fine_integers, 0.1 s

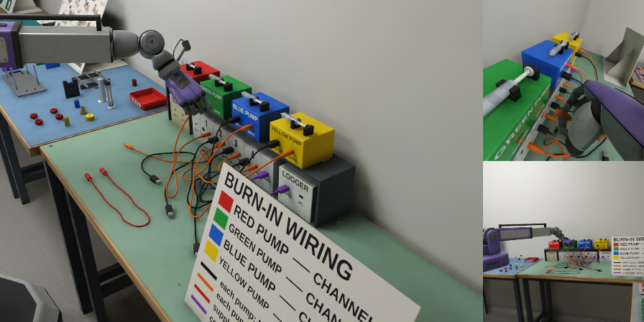R 847 -10 958, 32 21 -92, 43 -90 -6, 0, tips 19 37 104, 20 58 104, 7 33 72, -8 29 65, -17 31 57. Base. Camera 730 -1240 1530, 15 85 -51, 98 -18 -1
84681,-1005,95850,-28794,-6395,-5475,0,1892,3686,10385,1974,5785,10380,670,3304,7202,-830,2899,6468,-1746,3143,5736,0,0,0

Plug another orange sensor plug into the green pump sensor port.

85757,-427,95913,-28898,-6610,-5002,0,1963,4166,10067,2052,5205,10083,670,3303,7104,-805,2853,6276,-1646,3143,5736,9,-1,0
